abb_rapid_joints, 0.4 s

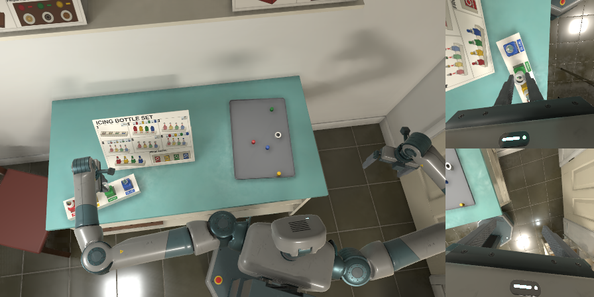R joints 115 58 -86 115 -66 107 -119, 480 -319 320, 0 0 -100, 0 -100 0, 128. L joints 78 125 -80 97 -83 89 90, 145 791 151, 0 -1 -100, -89 -45 0, 31. Torso joints 646. Base. Camera -121 212 1659, 36 8 -93, 27 -96 2
T_ROB_R: MoveAbsJ [114.8,58.0,-85.7,115.4,-66.4,106.7,-118.5], vmax, fine, tool0;
T_ROB_R: g_MoveTo 128.0;
T_ROB_L: MoveAbsJ [77.7,124.7,-80.1,97.2,-82.9,89.0,89.6], vmax, fine, tool0;
T_ROB_L: g_MoveTo 31.2;
Set_torso [646.0];
Set_base [0.0,0.0,0.0];

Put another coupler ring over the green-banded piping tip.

T_ROB_L: MoveAbsJ [78.5,124.6,-85.2,97.3,-84.2,84.4,85.8], vmax, fine, tool0;
T_ROB_L: g_MoveTo 23.3;
Set_base [-0.2,0.1,0.0];
